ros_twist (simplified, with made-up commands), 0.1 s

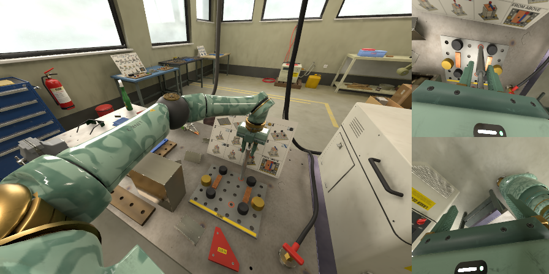R 267 -480 252, -1 0 -100, -91 42 1, 110. L 612 135 205, 0 1 -100, 1 -100 -1, 30. Base. Head 33 37. Camera 151 48 607, 67 44 -60, 55 -84 0

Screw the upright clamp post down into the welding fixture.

right_twist: {linear: {x: 0.000, y: 0.000, z: 0.000}, angular: {x: 0.00, y: 0.00, z: 0.00}}
right_gripper: {position: 0.110}
left_twist: {linear: {x: 0.004, y: -0.001, z: -0.001}, angular: {x: 0.00, y: 0.00, z: 1.91}}
left_gripper: {position: 0.027}
cmd_vel: {linear: {x: 0.000, y: 0.000}, angular: {z: 0.00}}
head: {pan: 0.00, tilt: 0.00}
